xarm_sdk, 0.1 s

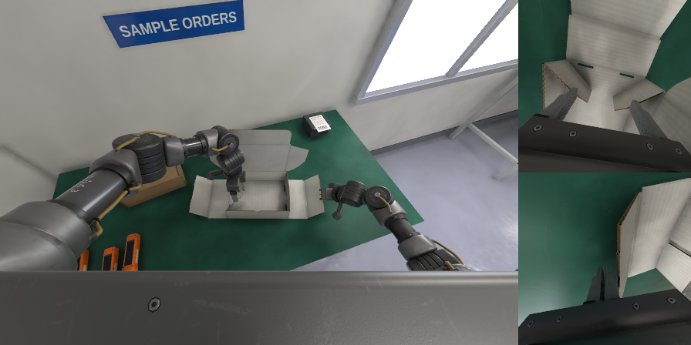R 516 -282 35, 42 23 -88, -9 97 21, 3. L 520 97 89, 0 0 -100, 100 0 0, 94. Base. Head 0 57. Camera 118 0 841, 54 0 -84, 0 -100 0
right.set_servo_cartesian([515.7, -281.9, 35.2, 166.6, 25.1, 179.5])
right.set_gripper_position(22)
left.set_servo_cartesian([520.0, 96.7, 89.5, -180.0, -0.1, 89.9])
left.set_gripper_position(727)
base.move(0.0, 0.0, 0.0)
head.move(0.0, 57.3)

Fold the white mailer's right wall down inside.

right.set_servo_cartesian([518.1, -263.6, 54.5, 158.3, 25.1, 179.5])
right.set_gripper_position(124)
left.set_servo_cartesian([518.8, 96.1, 82.5, -179.7, 0.1, 89.7])
left.set_gripper_position(729)
base.move(-0.1, 0.0, 0.0)
head.move(0.1, 57.3)
